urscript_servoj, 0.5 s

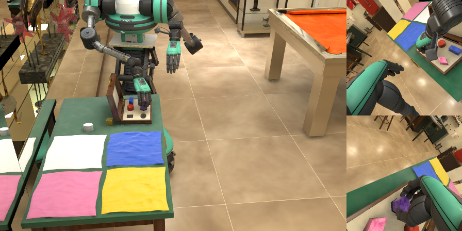R joints 68 -4 -89 61 39 -52 37, 525 180 858, 8 -8 -99, 77 64 1, 30, tips 15 25 124, 21 69 125, 4 70 125, -12 65 122, -27 67 110. L joints -8 35 19 144 37 -96 17, 363 300 1006, 0 0 -100, -100 0 0, 96, tips 15 12 123, 21 -106 124, 4 -106 125, -13 -107 122, -28 -104 102. Torso joints 315. Base. Camera 2133 555 1806, -84 -11 -53, -13 99 0
servoj([1.1903, -0.0758, -1.5448, 1.0686, 0.6846, -0.9056, 0.6428]) # right
rq_move(176) # right
set_thumb([0.015, 0.025, 0.124]) # right
set_index([0.021, 0.069, 0.125]) # right
set_middle([0.004, 0.070, 0.125]) # right
set_ring([-0.012, 0.065, 0.122]) # right
set_little([-0.027, 0.067, 0.110]) # right
servoj([-0.1310, 0.6041, 0.3350, 2.5047, 0.6523, -1.6738, 0.3018]) # left
rq_move(0) # left
set_thumb([0.015, 0.012, 0.123]) # left
set_index([0.021, -0.106, 0.124]) # left
set_middle([0.004, -0.106, 0.125]) # left
set_ring([-0.013, -0.107, 0.122]) # left
set_little([-0.028, -0.104, 0.102]) # left
set_torso([0.315])
set_base([0.000, 0.000, 0.0000])

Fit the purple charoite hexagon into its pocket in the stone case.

servoj([1.1772, -0.0808, -1.5468, 1.0483, 0.6783, -0.8898, 0.6429]) # right
rq_move(215) # right
set_thumb([0.016, 0.041, 0.120]) # right
set_index([0.021, 0.059, 0.123]) # right
set_middle([0.005, 0.064, 0.122]) # right
